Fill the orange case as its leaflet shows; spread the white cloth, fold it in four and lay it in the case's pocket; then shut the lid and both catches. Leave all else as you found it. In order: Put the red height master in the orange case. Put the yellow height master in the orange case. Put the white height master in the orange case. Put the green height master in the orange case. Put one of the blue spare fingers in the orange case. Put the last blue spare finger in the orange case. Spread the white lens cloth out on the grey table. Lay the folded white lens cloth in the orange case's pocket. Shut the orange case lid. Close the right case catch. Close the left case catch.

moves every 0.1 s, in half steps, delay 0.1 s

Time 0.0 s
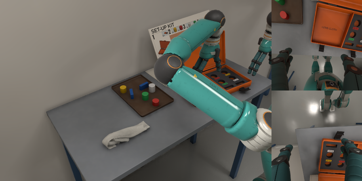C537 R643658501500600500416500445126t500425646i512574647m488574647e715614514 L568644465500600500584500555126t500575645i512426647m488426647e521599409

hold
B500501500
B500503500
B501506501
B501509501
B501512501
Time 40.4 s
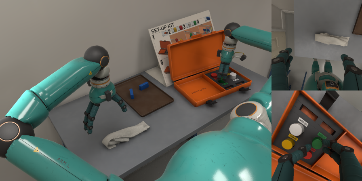C537 R601671506498600499458499409028t500477645i512523647m488522646e642614443 L469644406500600500579500561126t500575645i512426647m488426647e426599346

R401480485500526497500
R399492483498526499500
R398496482500526500500
R397496484500526500500e443516547
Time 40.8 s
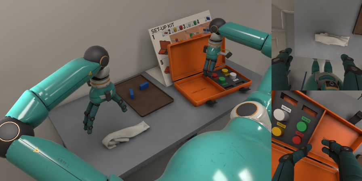C537 R581665502500600500442500418025t500478645i512521647m488521646e635617451 L469644406500600500579500561126t500575645i512426647m488426647e426599346

R397498484499526502500
R397500484499526502500
R398502482500524500500
R397500484500524500500
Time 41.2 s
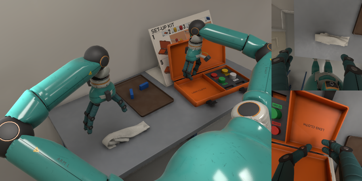C537 R558665499500600500427500431025t500478645i512521647m488521646e621621462 L469644406500600500579500561126t500575645i512426647m488426647e426599346

R398502485499526502500
R399504483499526502500e418504525
R398506482500526500500
R397506484500526500500
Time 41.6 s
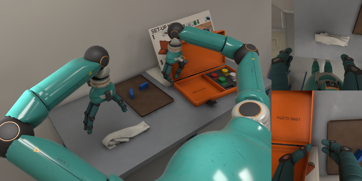C537 R535665495500600500415500447025t500478645i512521647m488521646e603624469 L469644406500600500579500561126t500575645i512426647m488426647e426599346

R398510485500526500500
R399510483500526500500
R398508482502526501500
R397508484502526501500
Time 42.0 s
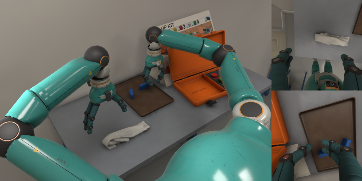C537 R512667492501600500406501465025t500478645i512521647m488521646e581626472 L469644406500600500579500561126t500575645i512426647m488426647e426599346

R397510484499526502500
R405508485500524503500e411496477
R443504489502514501500
R482500497
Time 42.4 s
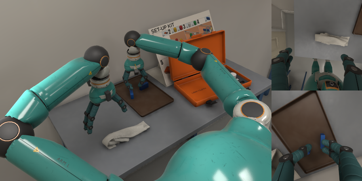C537 R490669488500600499401500484025t500478645i512521647m488521646e560626468 L469644406500600500579500561126t500575645i512426647m488426647e426599346

hold
hold
hold
hold
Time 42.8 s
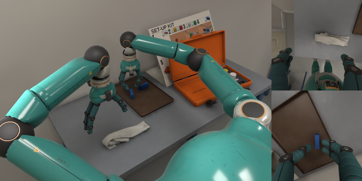C537 R488669488500600500401500486025t500478645i512521647m488521646e558626467 L469644406500600500580500561126t500575645i512426647m488426647e426599346

R499518502500502500500t500502500i500498500m500498500
R500536503t500511497i500491498m500492498
R499540502t500503499i500497499m500497499
R499532502t500511496i500490497m500490497
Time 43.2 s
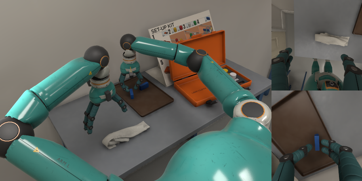C537 R487673488500600500401500486019t500482644i512518646m488519646e558628467 L469644405500600500579500561126t500575645i512426647m488426647e426599346

R500518500t500496502i500503501m500502501
hold
Rt500493503i500505502m500505502
Rt500502501i500498501m500498501
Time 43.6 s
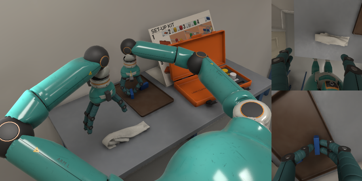C537 R487677488500600500401500486018t500482645i512517646m488517646e558630468 L469644405500600500579500561126t500575645i512426647m488426647e426599346

Rt500505500i500495500m500496500
Rt500506500i500494500m500495500
Rt500501500i500499500m500499500
Rt500508497i500494498m500494498
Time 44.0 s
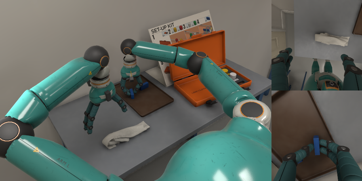C537 R487677488500600500401500486012t500485646i512514647m488515647e558630468 L469644405500600500579500561126t500575645i512426647m488426647e426599346

Rt500517492i500487494m500487495
Rt500521489i500483492m500483493
Rt500519490i500484493m500485493
Rm500484494
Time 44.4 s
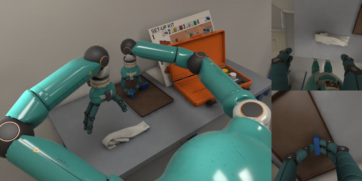C537 R487677489500600500401500486008t500488645i512513646m488513646e558630468 L469644406500600500579500561126t500575645i512426647m488426647e426599346

Ri500484493m500484493
Rt500520490i500483493
R500492500
R504458501500502500500
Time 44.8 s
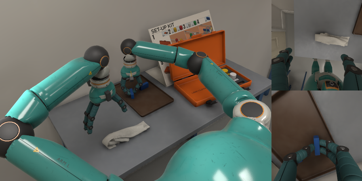C537 R488677489500600500401500486008t500488645i512513646m488513646e558630468 L469644406500600500579500561126t500575645i512426647m488426647e426599346

R517426501500506500500
R548432504500518500500
R580456508500528500500t500519491i500484493e576474516
R597480511500530500500
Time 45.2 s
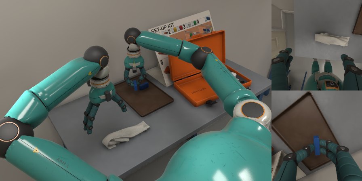C537 R495664489500600500400500496008t500488645i512513646m488513646e562625468 L468644405500600500579500561126t500575645i512426647m488426647e426599346

R601492510498526499500
R600498508498524499500
R598500510498524499500
R598500510498524499500
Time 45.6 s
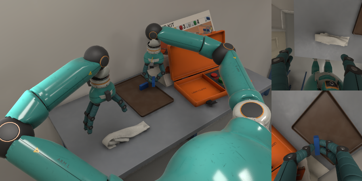C537 R520663491500600501402500519008t500488645i512513646m488513646e589623471 L469644406500600500579500561126t500575645i512426647m488426647e426599346

R598498510498524499500
R600500511498524499500
R601500510500524500500e591488474
R598500510500524500500t500518491e590480465
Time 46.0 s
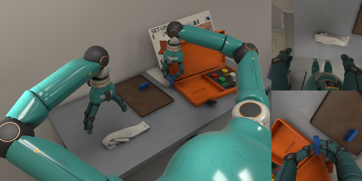C537 R539662493500600500406500534008t500488645i512513646m488513646e604623468 L469644406500600500579500561126t500575645i512426647m488426647e426599346

R598500510498524499500e582484462
R598500510498526499500
R598500510500528500500
R598502510500526500500
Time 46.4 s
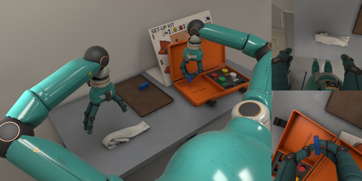C537 R561662495500600500415500552008t500487645i512513646m488513646e623619460 L469644406500600500579500561126t500575645i512426647m488426647e426599346

R598502510498526499500
R600504511498528499500
R600504511500528500500
R598502510500526500500
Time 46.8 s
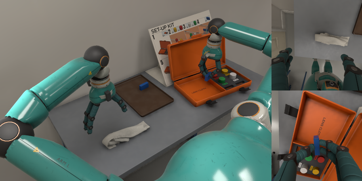C537 R584663497500600500428500569008t500487645i512513646m488513646e637616449 L469644406500600500579500561126t500575645i512426647m488426647e426599346

R598502510500526500500
R598504510500526500500
R598504510501528498500e529492459
R595508510501526496500
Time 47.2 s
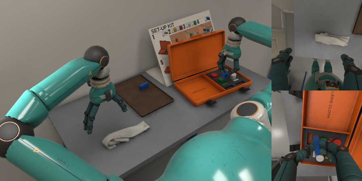C537 R606664499500600500443500582008t500487645i512513646m488513646e645612438 L469644406500600500579500561126t500575645i512426647m488426647e426599346

R588514510503522492500
R564530506509516482500
R534540501513508477500
R513528500509504485500
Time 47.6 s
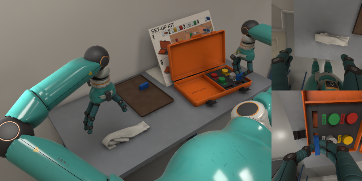C537 R623669501509599504456500590008t500487645i512513646m488513646e649610431 L469644405500600500579500561126t500575645i512426647m488426647e426598346

hold
hold
R500500500
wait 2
R497504498502502501500
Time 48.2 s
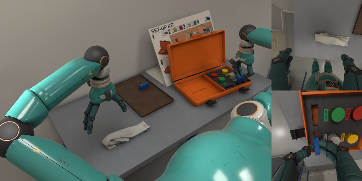C537 R624671501514599507457499590008t500487645i512513646m488513646e650609430 L469644406500600500579500561126t500575645i512426647m488426647e426598346

R495510496504504501500
R495514496
R494514498
R490508497
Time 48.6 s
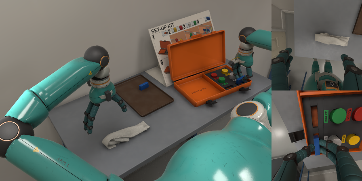C537 R623673500514599509458498591008t500487645i512513646m488513646e650609429 L469644405500600500579500561126t500575645i512426647m488426647e426598346

R489504494499500502500
R494502498498500506500
R500502500496500512500
R503506502492500517500
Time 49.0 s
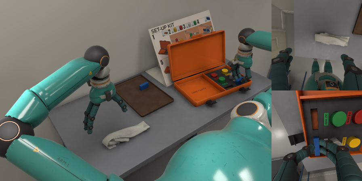C537 R622674500511599508459497591008t500487645i512513646m488513646e650609429 L469644406500600500580500561126t500575645i512426647m488426647e426598346

R505510504491500518500
R503508502492500514500
R503504502497500508500
hold
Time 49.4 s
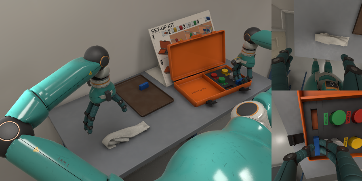C537 R623676500500600502459498591008t500487645i512513646m488513646e650610430 L469644406500600500579500561126t500575645i512426647m488426647e426598346

hold
hold
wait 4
Rt500510496i500491497m500492497
Rt500501500i500499500m500499500
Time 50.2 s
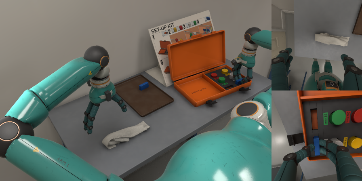C537 R623676500499600502459498591008t500487645i512513646m488513646e650610430 L469644406500600500579500561126t500575645i512426647m488426647e426598346

Rt500499500i500501500m500501500
Rt500498500i500503500m500503500
Rt500498499i500503499
hold
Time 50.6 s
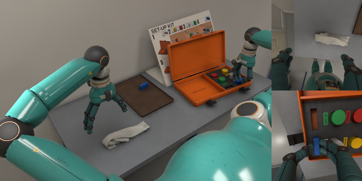C537 R623676500499600502459498591012t500485645i512515647m488515646e650610430 L469644406500600500579500561126t500575645i512426647m488426647e426598346

Rt500498500i500502500
Rt500498500m500501500
R503486500t500498501
R503462500t500498501
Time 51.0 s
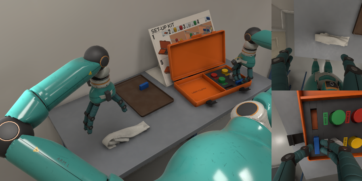C537 R623675500499600502459498591016t500483645i512517646m488517646e650610430 L469644406500600500579500561126t500575645i512426647m488426647e426598346

R478452496497498500500t500495500i500504500m500504500
R439458488496496499500t500496500
R411472482497494498500
R402486480498494499500e483514535
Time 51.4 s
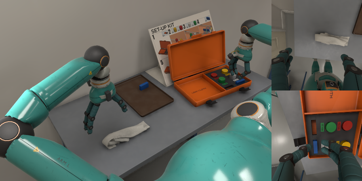C537 R614666499500600501457499590024t500479645i512520646m488520646e649610431 L469644405500600500579500561126t500575645i512426647m488426647e426598346

R402494480
R402498480500496500500
R402500480500494500500
R402498480499494502500
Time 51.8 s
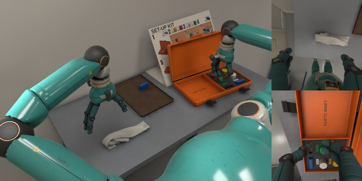C537 R592665494500600501454500589025t500478645i512521646m488521646e645612439 L469644406500600500579500561126t500575645i512426647m488426647e426598346

R400498479499494502500
R400500479500494500500
R401500482500496500500
R401498485499496502500
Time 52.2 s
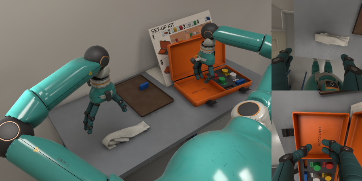C537 R570665490500600501450500587025t500478645i512521646m488521646e635616451 L469644406500600500579500561126t500575645i512426647m488426647e426598346

R400500489499494502500
R400502496500494500500
R399504503500494500500e409518546
R400504509500494500500e408512538
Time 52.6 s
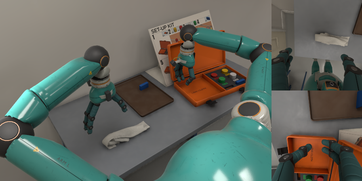C537 R544665489500600500446500584025t500478645i512521646m488521646e613622465 L469644406500600500579500561126t500575645i512426647m488426647e426599346

R399506516500494500500e407508529
R402508523e403514524
R404508530502496501500e401512517
R406510537502494501500
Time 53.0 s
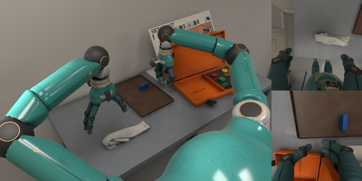C537 R525667493501600499444501583025t500478645i512521646m488521646e597624470 L469644406500600500579500561126t500575645i512426647m488426647e426599346

R407510542502494501500
R409512543502494501500
R430510535
R468504516502498501500
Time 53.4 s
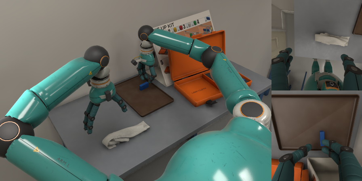C537 R505669501501600499440501580025t500478645i512521646m488521646e573626471 L469644406500600500579500561126t500575645i512426647m488426647e426599346

hold
hold
R502502501
hold
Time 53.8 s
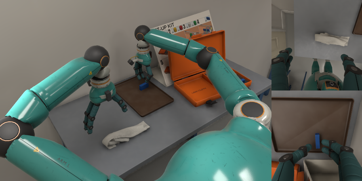C537 R503669503500600500440500580025t500478645i512521646m488521646e568626470 L469644406500600500580500561126t500575645i512426647m488426647e426599346

hold
R499500502
hold
hold
hold
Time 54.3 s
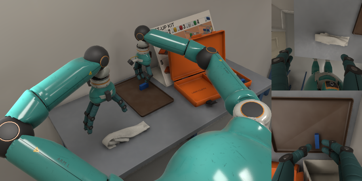C537 R503669503500600500440500580025t500478645i512521646m488521646e568626470 L469644406500600500579500561126t500575645i512426647m488426647e426599346

R502520501t500502500i500499500m500498500
R504536501500498500500t500511497i500492498m500492498
R503538502t500504499i500497499m500497499
R500530500t500512496i500490497m500491497
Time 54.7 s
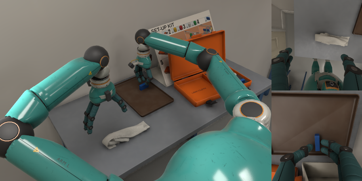C537 R503674503500600500439500579016t500484644i512517645m488517646e569628470 L469644406500600500579500561126t500575645i512426647m488426647e426599346

R498518499t500496502i500502501m500502501
Rt500494502i500503502
Rt500493502i500504502m500505502
R502502501t500502501i500498501m500498501
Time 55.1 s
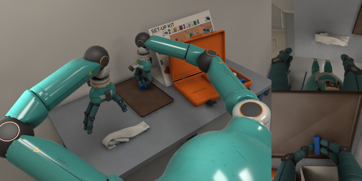C537 R503678503500600500439500579018t500482645i512518646m488517646e569631471 L469644405500600500579500561126t500575645i512426647m488426647e426599346

Ri500495500m500496500
Rt500505500m500495500
Rt500501500i500499500m500499500
Rt500509497i500493498m500493498
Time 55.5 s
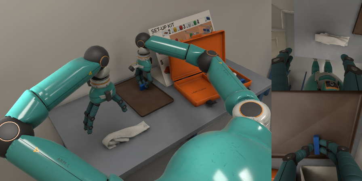C537 R503678503500600500439500579012t500485646i512514647m488514647e570631471 L469644406500600500579500561126t500575645i512426647m488426647e426599346

Rt500519491i500486494m500486494
Rt500525487i500481491m500481491
Rt500521489i500483492m500483492
Rm500483493
Rt500520490i500483493m500484493
hold
Rt500519490i500484493
hold
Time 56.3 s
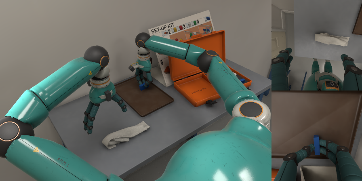C537 R503678503500600500439500579008t500488645i512513646m488513646e570631471 L469644406500600500579500561126t500575645i512426647m488426647e426599346

R498498499
hold
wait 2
R507458498
R519420495500502500500e514458498
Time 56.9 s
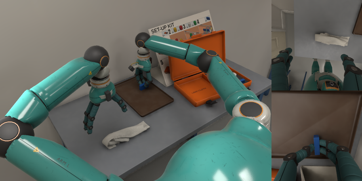C537 R503677503500600500439500579008t500488645i512513646m488513646e570629471 L469644406500600500579500561126t500575645i512426647m488426647e426599346

R549426485500504500500e550460501
R579458475500504500500
R596482473500506500500
R600492471498506499500
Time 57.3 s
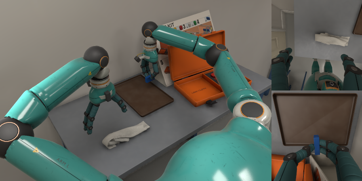C537 R513664500500600501441499581008t500488645i512513646m488513646e580624471 L469644405500600500579500561126t500575645i512426647m488426647e426599346

R602498470498506499500
R600500471498506499500
R601500477498504499500
R602500482498504499500
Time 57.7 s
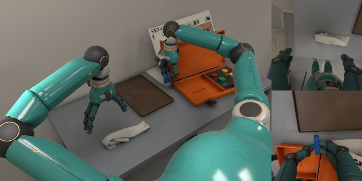C537 R535662494500600501445499583008t500488645i512513646m488513646e604623469 L469644406500600500579500561126t500575645i512426647m488426647e426599346

R601502487497506500500
R602502492497506500500
R601502500500506500500
R603504504500506500500
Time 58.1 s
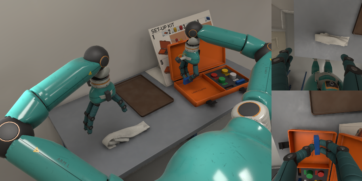C537 R558663490499600500448500586008t500488645i512513646m488513646e625620459 L469644406500600500579500561126t500575645i512426647m488426647e426599346

R602504505498506499500
R601504507498506499500
R602504508500506500500
R602504508501506498500e545484441
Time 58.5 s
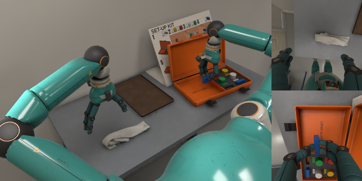C537 R581663491500600500452500588008t500488645i512513646m488513646e640614446 L469644406500600500579500561126t500575645i512426647m488426647e426599346

R599508505501506496500
R591516507503504492500
R565530504508504483500
R537540501511502476500
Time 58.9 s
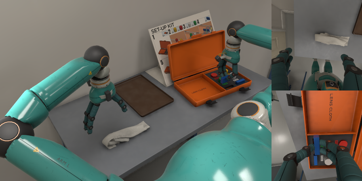C537 R603665493502600501456500590008t500488645i512513646m488513646e648611433 L469644406500600500579500561126t500575645i512426647m488426647e426599346

R514528501509500482500
hold
R500500500
hold
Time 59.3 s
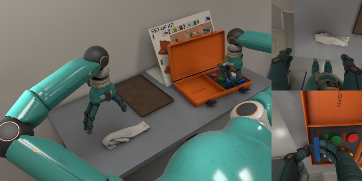C537 R608671493514599507456500590008t500488645i512513646m488513646e648610432 L469644406500600500579500561126t500575645i512426647m488426647e426599346

R500502500
R499506502502502501500
R498512503502504504500
R496514502
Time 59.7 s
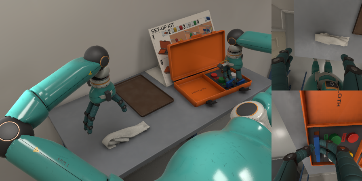C537 R608672493513599507457499590008t500488645i512513646m488513646e648610432 L469644406500600500579500561126t500575645i512426647m488426647e426599346

R493514500
R491510496
R489504494
R494500498498500506500
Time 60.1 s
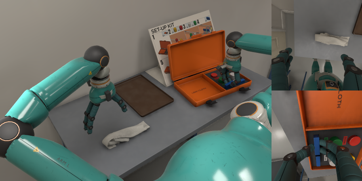C537 R607674493513599507458498591008t500488645i512513646m488513646e648610432 L469644406500600500579500561126t500575645i512426647m488426647e426599346

R500502500496500512500
R503506502492500517500t500519491i500483492
R505506504491500518500
R503506502493500515500
